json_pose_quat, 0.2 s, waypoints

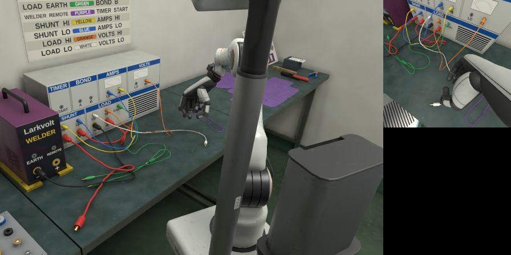R 585 -124 95, -45 17 -87, 78 54 -30, 9, tips 24 45 154, 25 89 157, 9 62 105, -14 57 94, -30 55 84. Base. Camera -440 486 717, 75 -44 -49, -47 -88 8
{"arm": {"position": [0.585, -0.124, 0.095], "rotation": [0.248, -0.476, -0.843, 0.037], "gripper": 0.009, "thumb": [0.024, 0.045, 0.154], "index": [0.025, 0.089, 0.157], "middle": [0.009, 0.062, 0.105], "ring": [-0.014, 0.057, 0.094], "little": [-0.030, 0.055, 0.084]}, "base": [0.000, 0.000, 0.000]}

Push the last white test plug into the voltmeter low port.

{"arm": {"position": [0.569, -0.153, 0.080], "rotation": [0.209, -0.401, -0.892, -0.001], "thumb": [0.024, 0.044, 0.155], "index": [0.025, 0.088, 0.157], "middle": [0.008, 0.062, 0.105]}}
